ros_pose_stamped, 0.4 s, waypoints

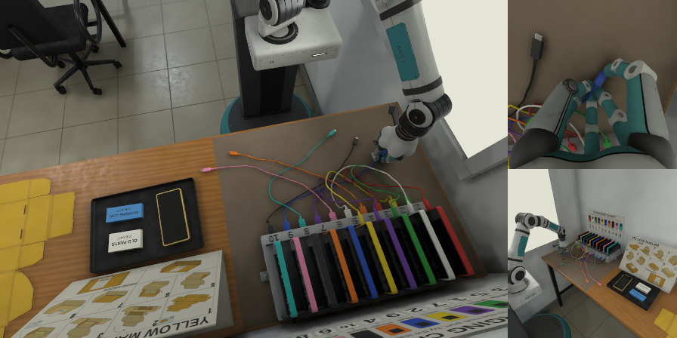R 585 233 838, 1 1 -100, 90 43 1, 1, tips 0 -11 147, 41 -14 147, 6 5 150, -5 4 150, -13 -5 149. Base. Camera 866 -228 1599, -39 5 -92, 18 98 -2
pose: {position: {x: 0.5851, y: 0.2328, z: 0.8381}, orientation: {x: 0.532, y: 0.847, z: 0.008, w: 0.001}}
gripper: {position: 0.0012}
thumb: {thumb_x: 0.0000, thumb_y: -0.0107, thumb_z: 0.1470}
index: {index_x: 0.0406, index_y: -0.0137, index_z: 0.1467}
middle: {middle_x: 0.0061, middle_y: 0.0054, middle_z: 0.1502}
ring: {ring_x: -0.0053, ring_y: 0.0044, ring_z: 0.1500}
little: {little_x: -0.0127, little_y: -0.0054, little_z: 0.1491}
base: {forward: 0.0000, left: 0.0000, turn_left: 0.000}

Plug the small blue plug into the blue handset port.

pose: {position: {x: 0.5832, y: 0.2325, z: 0.8316}, orientation: {x: 0.534, y: 0.846, z: 0.005, w: -0.001}}
gripper: {position: 0.0000}
thumb: {thumb_x: 0.0000, thumb_y: -0.0023, thumb_z: 0.1421}
index: {index_x: 0.0291, index_y: -0.0091, index_z: 0.1437}
middle: {middle_x: -0.0053, middle_y: -0.0071, middle_z: 0.1419}
ring: {ring_x: 0.0054, ring_y: -0.0075, ring_z: 0.1418}
little: {little_x: 0.0032, little_y: 0.0009, little_z: 0.1397}
base: {forward: -0.0001, left: 0.0002, turn_left: 0.000}
